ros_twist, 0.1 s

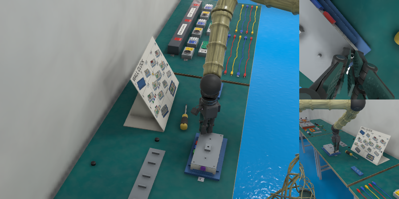R 545 -102 63, -1 -1 -100, 49 -87 1, 8. Base. Camera 480 1161 1105, 20 -79 -58, -97 -25 0

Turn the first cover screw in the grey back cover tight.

twist: {linear: {x: -0.004, y: 0.027, z: -0.001}, angular: {x: -0.02, y: 0.00, z: -1.96}}
gripper: {position: 0.000}
cmd_vel: {linear: {x: 0.000, y: 0.000}, angular: {z: 0.00}}
